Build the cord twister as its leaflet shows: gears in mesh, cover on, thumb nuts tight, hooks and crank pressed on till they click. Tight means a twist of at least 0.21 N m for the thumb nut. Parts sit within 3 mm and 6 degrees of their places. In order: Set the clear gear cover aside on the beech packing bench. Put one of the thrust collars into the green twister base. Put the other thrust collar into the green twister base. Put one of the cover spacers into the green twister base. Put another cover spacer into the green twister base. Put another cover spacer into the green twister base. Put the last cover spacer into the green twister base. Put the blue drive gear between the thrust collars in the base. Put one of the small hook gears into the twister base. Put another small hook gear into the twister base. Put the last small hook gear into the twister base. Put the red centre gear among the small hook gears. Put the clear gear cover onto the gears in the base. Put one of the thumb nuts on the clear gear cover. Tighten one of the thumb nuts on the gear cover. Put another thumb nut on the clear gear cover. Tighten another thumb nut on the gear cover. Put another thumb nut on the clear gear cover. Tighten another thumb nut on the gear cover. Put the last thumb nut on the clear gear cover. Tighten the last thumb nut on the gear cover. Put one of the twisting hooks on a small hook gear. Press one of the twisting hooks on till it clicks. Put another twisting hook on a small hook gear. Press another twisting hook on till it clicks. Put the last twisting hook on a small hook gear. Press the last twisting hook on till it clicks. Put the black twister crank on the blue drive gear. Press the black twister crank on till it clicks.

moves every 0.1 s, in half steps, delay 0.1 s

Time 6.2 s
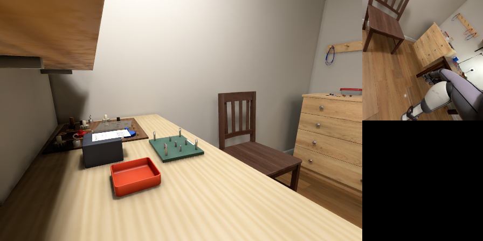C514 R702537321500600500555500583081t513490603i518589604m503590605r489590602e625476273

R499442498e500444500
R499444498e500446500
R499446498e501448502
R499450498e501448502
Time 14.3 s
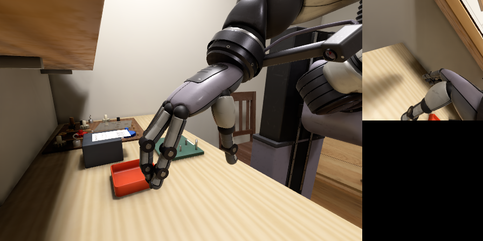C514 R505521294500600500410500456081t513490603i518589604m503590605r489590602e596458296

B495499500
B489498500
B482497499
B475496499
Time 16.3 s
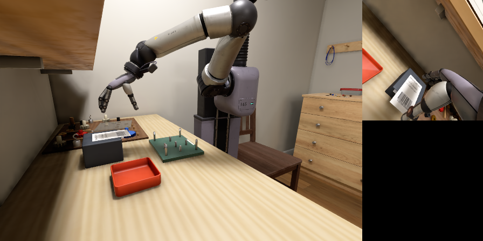C514 R449521388500600500409500459081t513490603i518589604m503590605r489590602e542458383

B438489497
B442490497
B447491498
B452492498
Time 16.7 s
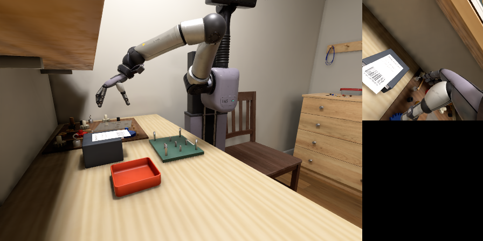C514 R435521412500600500409500460081t513490603i518589604m503590605r489590602e528458408

B457493498
B462494499
B469495499
B476496499
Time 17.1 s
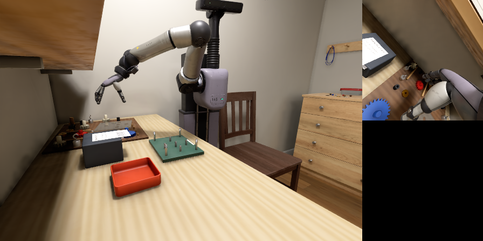C514 R426521429500600500408500460081t513490603i518589604m503590605r489590602e518458425

B482497499
B489498500
hold
hold
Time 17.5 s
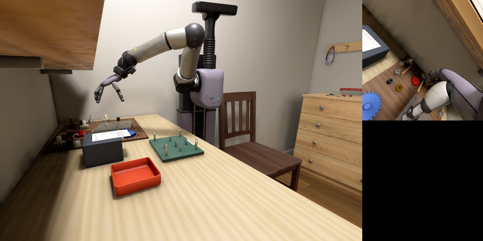C514 R423521435500600500408500460081t513490603i518589604m503590605r489590602e513458432

hold
Rm500498500
Ri498500500m500484499r500491501
Ri496500500m500463488r500464495
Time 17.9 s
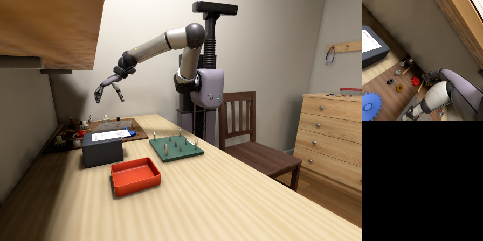C514 R423521435500600500408500460081t513490603i518589604m503588605r489590602e513458432

Ri496500500m501454468r502447473
Rm502466464r502458456
Rm501486474r502482465
Rr501497483
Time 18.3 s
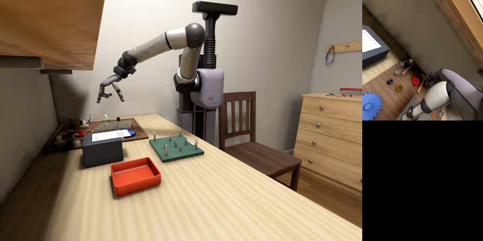C514 R423521435500600500408500460061t513490603i514588604m505538572r491534568e513458432

Rm500499494r500499494
Rt500501500i499499500r500500495
R499504507t500508501i499492499
R493514517500502500500t500511498i499488493r500501498
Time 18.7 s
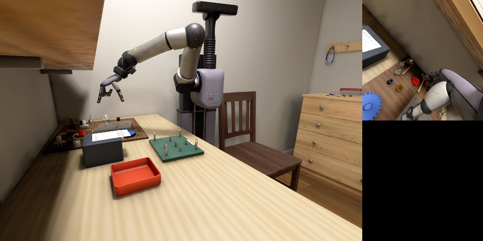C514 R423521435500600500408500460058t513491603i513586605m505536563r492533557e513458432

R483532536500506500500t500513492i500488489
R473550556500510500500t500512487i501490488
R467566573500512500500t500509489i500497494
R463576582500514500500t499504494i500498497
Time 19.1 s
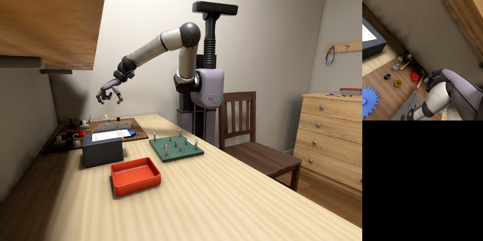C514 R420527441500600500407500463033t513507595i513569593m505536563r492534555e508457432

R459580588501516502500t500503499i500497498m500500499
R459582588501516502500t501510500i502488496m500500498r500500498
R462578585501514502500t500503499i500497499m500500499r501500500
R464572576500512500500t500498499i500504501m500500501r500500501
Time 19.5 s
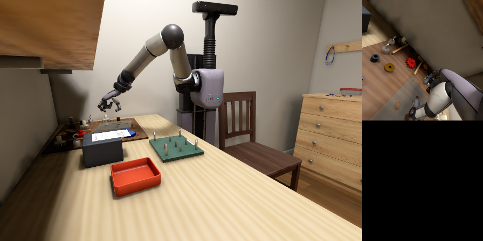C514 R413540454500600500404500471022t513515591i514562590m505536562r492534554e492459432

R475560559500510500500i499507502r500500501
R486546537
R494530519
hold
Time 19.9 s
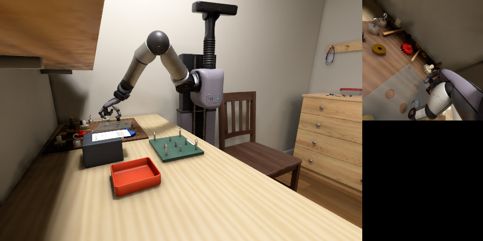C514 R409550463500600500403500476028t513511591i513568592m505536563r492534555e478464433

R499506503
hold
hold
hold
R504514498502502499500
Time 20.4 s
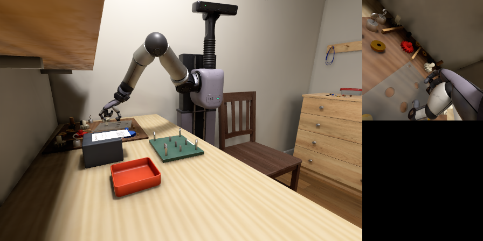C514 R408552464500600500403500476029t513511591i513568592m505536563r492534555e476465433

R503528496504502498500
R504538495505502497500
R504538498
R503534501
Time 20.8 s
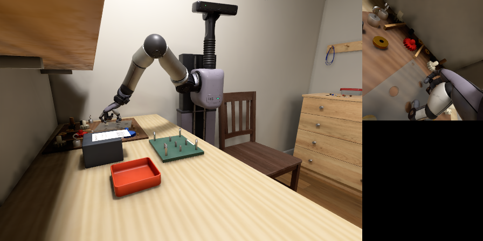C514 R408556464501600502403502477029t513511591i513568592m505536563r492534555e475467432

R503528501
R503520501
hold
Rt500503500i500496500
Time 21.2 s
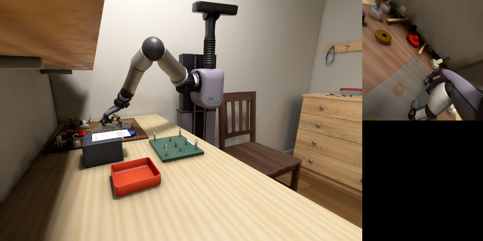C514 R408560464502600502403502477029t513511590i513568592m505536563r492534555e473470432

Rt501505500i501495500
Ri501495500
Rt500499500i501495500
Rt500503500i500497499m500500499
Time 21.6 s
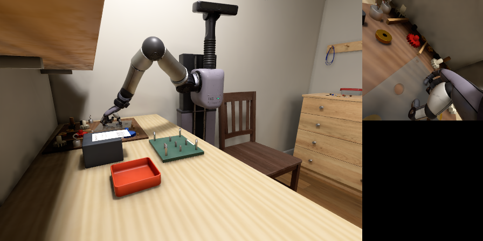C514 R409560464502600503403503477025t513512590i514564592m505536563r492534555e473469432

Rt501509499i501492497m500500498r500500498
Rt501516497i502487495m501500497
Rt501516497i502486495r500500497
Rt501517496i502485494m500500497
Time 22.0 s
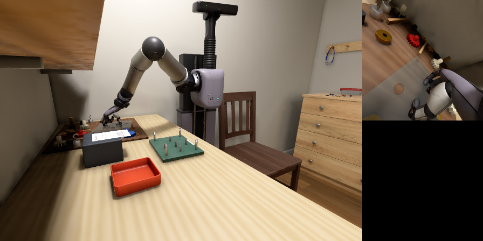C514 R409560464502600503403503477024t513513590i514563591m505536560r492534554e473469432

Rr500500498
Rm500500497r500500498
Rr500500498
hold
Rm500500497r500500498
hold
R502504499
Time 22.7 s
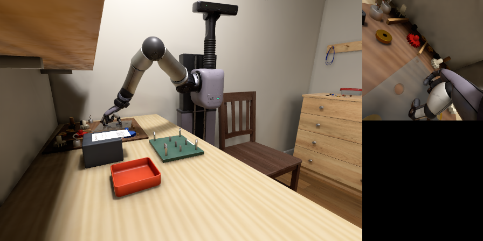C514 R409560464502600503403503477024t513514591i513563591m505536556r492534550e473469432

R502500499m500501499r500501498
R502496499
R500492500
R500486500
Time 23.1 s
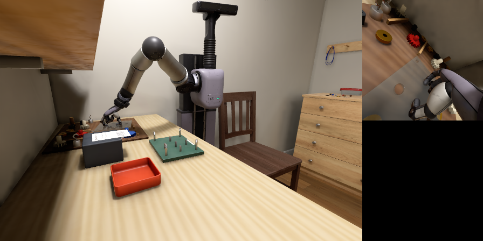C514 R409560464503600503403503477024t513514591i513563591m505537553r492535547e473469432

R503482501m500501499r500501500
R503474501
R503462501499500503500
R503454501497500504500
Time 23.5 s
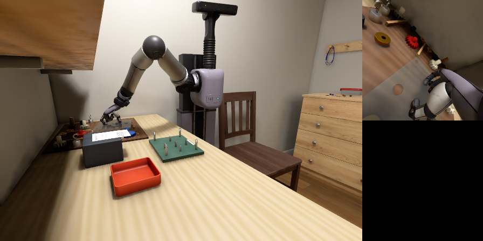C514 R409558464502600502403502477024t513514591i513563591m505538553r492536547e474468432

R503450501
R503454501496500502500
R504460500
R503472501498500501500
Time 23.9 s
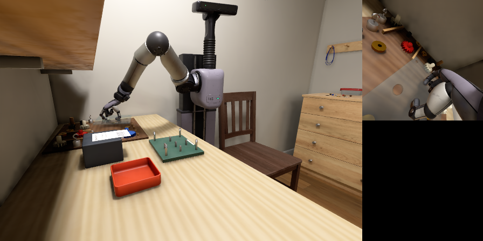C514 R409550464500600501403500477024t513514591i513563591m505538552r492536547e478464433

hold
R500494500
hold
hold
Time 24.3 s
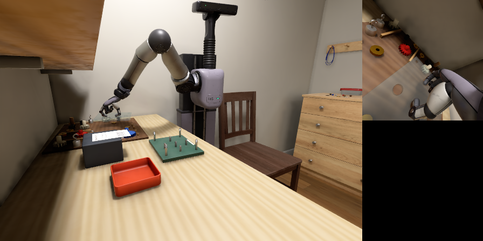C514 R409547464500600500403500477024t513514591i513563591m505538552r492536547e479462433

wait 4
R501498502
hold
hold
R503498501
hold
hold
R503486501497500499500e503498501
R504474498495498496500
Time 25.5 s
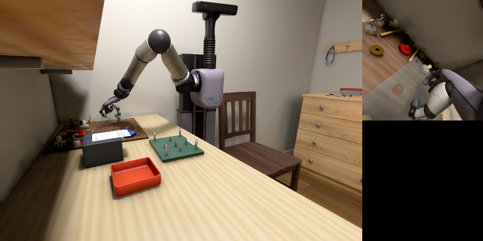C514 R409547464500600500403500477024t513514591i513563591m505538552r492536547e479462433

R509460495493496492500
R517452486492492493500
R532458471494486494500t501516494i502485495
R546468455495478496500
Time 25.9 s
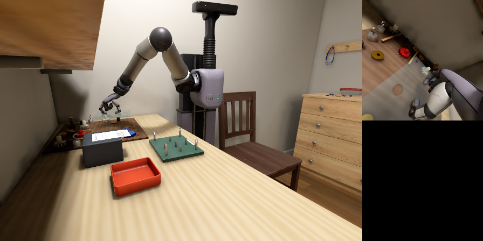C514 R410542463503600497403502475024t513514591i513563591m505538552r492536547e481460435

R555478438498470496500
R560486426499466498500
R558490418499464498500
R557492412500464500500
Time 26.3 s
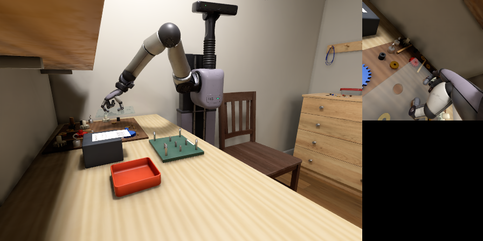C514 R417538454505600496408503462024t513515591i513564592m505538552r492536547e491456434

R554492411500464500500i503483493
R551492411500462500500
R554492411500462500500
R556492410499462498500
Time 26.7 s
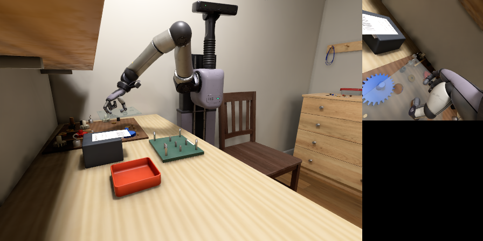C514 R426537439506600497418503443024t514515591i513564592m505538552r492536547e501456433

R562492414499462498500
R567492418499462498500
R572492422500464500500
R576492427500464500500
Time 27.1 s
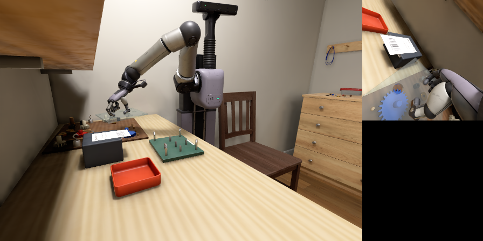C514 R436537425507600499432504427024t514515591i513564592m505538552r492536547e510455434

R583492430500464500500
R586494433500464500500
R587494434500464500500
R588494436499464498500
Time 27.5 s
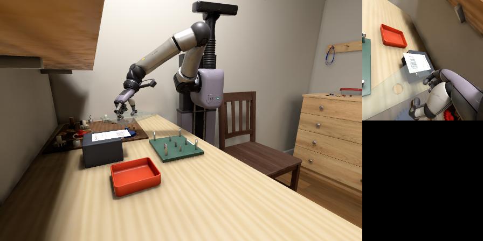C514 R448536413507600501448504415024t514515591i513564592m505538552r492536547e520456436

R589492438499462498500
R587492439499462498500
R587492439500462500500
R587492439500464500500e535502518
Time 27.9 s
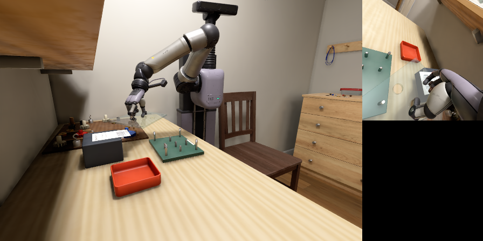C514 R463535402507600502467504406024t514515591i513564592m505538552r492536547e529457439

R586492440500464500500e518486524
R584492441499464498500e498472530
R582492442499462498500e482464530
R581492440497462499500e473464526
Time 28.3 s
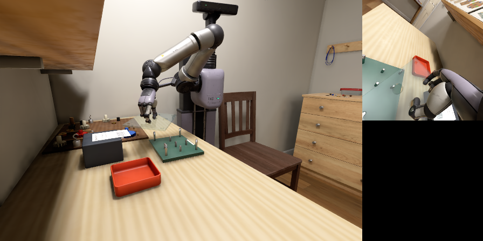C514 R477534392506600504487505401024t514515591i513564592m505538552r492536547e533455442

R582490437498462501500e473472517
R581490435498462501500e484488504
R580490434500462500500e493504492
R578492435499464498500
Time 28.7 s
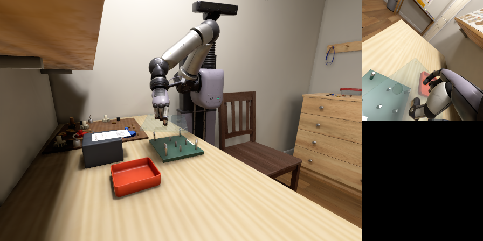C514 R490533382505600505509504400024t514515591i513564592m505538552r492536547e529451445

R577492433499464498500
R576492431499464498500
R577494428500462500500
R574496428500462500500
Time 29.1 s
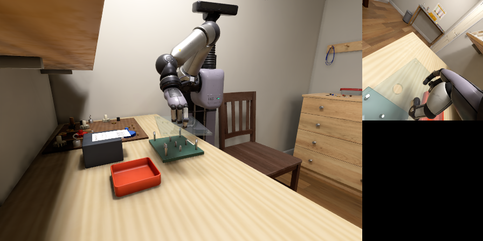C514 R502532370505600506529504405024t514515591i513564592m505538552r492536547e529454442

R574504428500462500500
R573512429499464498500
R569524430497466499500
R563538436497470499500
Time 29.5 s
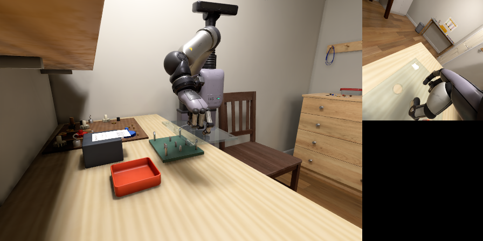C514 R514533358503600507549505413024t514515591i513564592m505538552r492536547e529460435

R550554450498474501500
R537570464500482500500
R523580479499488498500
R510584490
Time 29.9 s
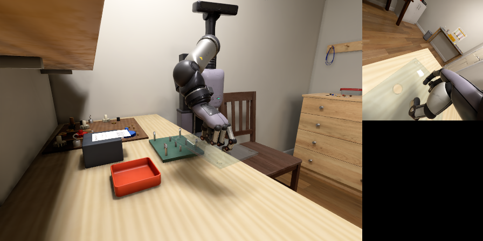C514 R523541349502600508562505422024t514515591i513564592m505538552r492536547e527470427

R505574497
R501560502498500501500
R503542505
R501528506
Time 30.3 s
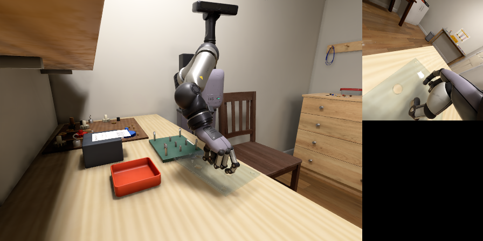C514 R524554347503600507564504423024t514515591i513564592m505538552r492536547e525477423

R500514504
R499508503t499515494
hold
R501500502
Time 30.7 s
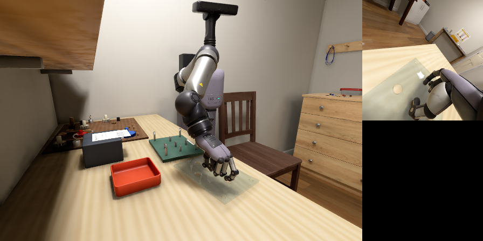C514 R524559347502600507564504423024t513515591i513564592m505538552r492536547e525479423

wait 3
R501496502
R501498502
R501502502500500496500
R501504502501500493500
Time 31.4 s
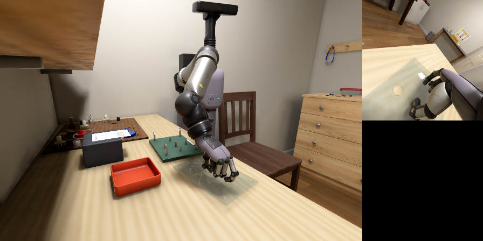C514 R524559347502600507564504423023t512515591i513564592m505538552r492536547e525479422

R499508503501500490500
R499508503501500490500
R499510503501500490500
R499510503501500493500
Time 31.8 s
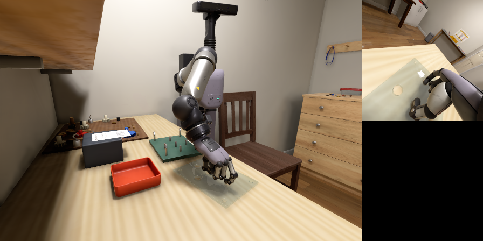C514 R524561347507599508564501423023t512515591i513564592m505538552r492536547e523480421

R501510502
R501508502
hold
hold
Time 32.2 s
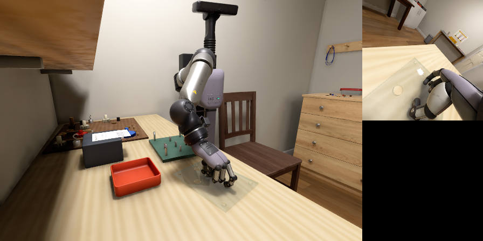C514 R524562347510599508564500423023t512515591i513564592m505538552r492536547e521482420

hold
Rt500508498i501491498
Rt500500501i500499500
Rt500498500i500501500
Rt500497500i500503500
Rt499496500i500504500
Rt498496500
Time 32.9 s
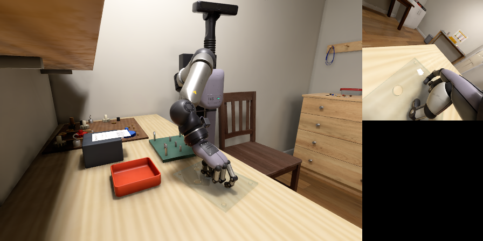C514 R524563347510599508564499423027t512513591i513566592m505538552r492536547e521482420

Rt498496500
Rt498497500
hold
Rt502501500i500498499m500498510r500498508
R499498503t503508499i501492498m500498508r500498506
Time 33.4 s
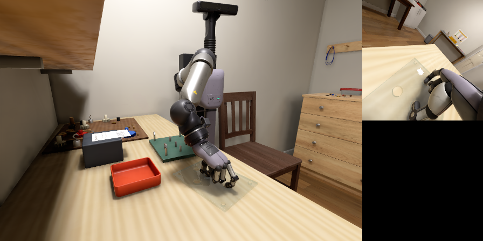C514 R524563347510599508564500423031t511510591i513569592m505538552r492536547e521482420

Rt503515498i502486496m500500503r500500502
R501492502499500498500t501498500i499503500m500500503r500500503
R503486501m500500503
R503480501t501495500i499506501
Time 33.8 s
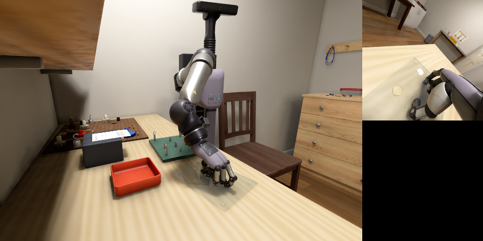C514 R524563347510599508564500423024t513514591i514564591m505537560r492534553e521482420

R502474504t500498500i500502500
R502464504499500503500
R502454504497500506500
R498436508492502511500t500504500i500497500
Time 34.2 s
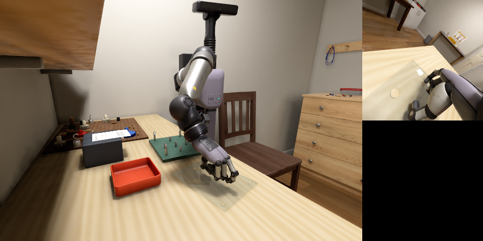C514 R524559347511599508564499423030t513510591i513569591m505536562r492534556e522480421

R490418519488504516500i500496499m500500499r500500499e527432542
R470420541486510517500t500502500i500497500m499500500r499500500e527420554
R446440568492518514500t500503499i500497499m500500499e520418557
R423468589496524509500t501509498i501492498m500500498r500500498e507424555
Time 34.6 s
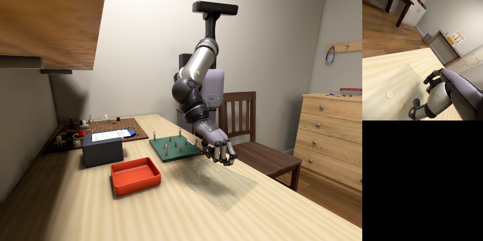C514 R522548349504600502563499422025t513513591i513565591m505536562r492534555e526470427

R412488602498528505500t500501500i500498500m501500500r501500500
R406498608501530502500t501505499i501494499m500500499r500500499
R403502610500530500500t500497501i499503502m500500501r500500501
R402504608500532500500
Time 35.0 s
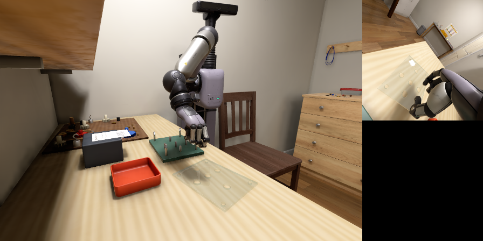C514 R509544364500600499550500414018t513518590i514560590m506536561r492534555e526459435

R399506607500532500500t500496501
R397506604503532501500t500498500i500502500m500500501
R393504601503530501500
R392504599503530501500
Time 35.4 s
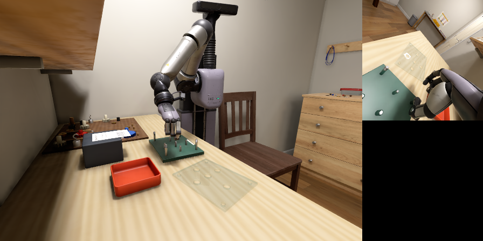C514 R492545381500600499534499406022t513515591i513563592m505536562r492534555e521452440

R392504598501530502500
R392504598500532500500
R393506597500530500500
R395504600500530500500
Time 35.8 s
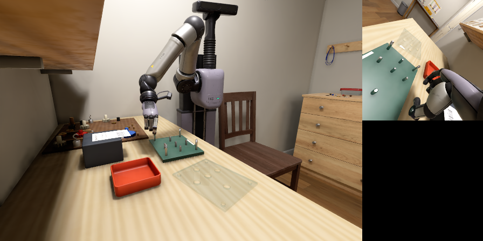C514 R474546397500600499517499402022t514515590i514564592m505536562r492534555e512448442

R399504603501530502500
R402504608503530501500
R405504611503530501500
R409504613503530501500
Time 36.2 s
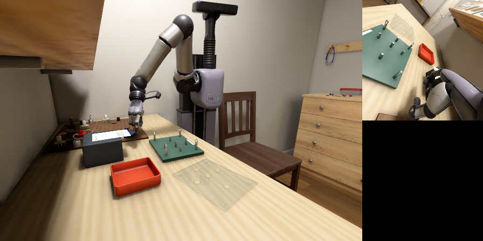C514 R456547414500600499500499400022t514515590i514564592m505536562r492534555e501447443

R413506616501530502500
R414506618501530502500
R414504618501530502500
R414504618500530500500e418528504
